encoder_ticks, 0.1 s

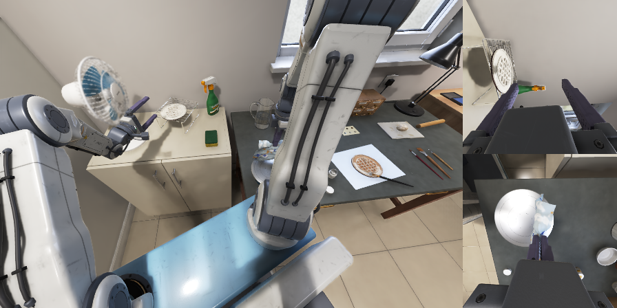R joints 42 15 127 0 38 -104, 526 -404 950, 0 0 -100, 88 -47 1, 2. L joints -2 56 94 132 69 -68, 917 -2 1009, 70 -71 0, 0 0 100, 80. Torso joints 693. Camera 226 -36 1428, 55 -30 -78, -48 -88 0
2522,2221,3492,2048,2476,867,2,2028,2688,3122,3554,2834,1269,80,693

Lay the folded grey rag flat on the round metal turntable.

2539,2209,3578,2037,2423,859,0,2028,2688,3122,3554,2834,1269,80,693
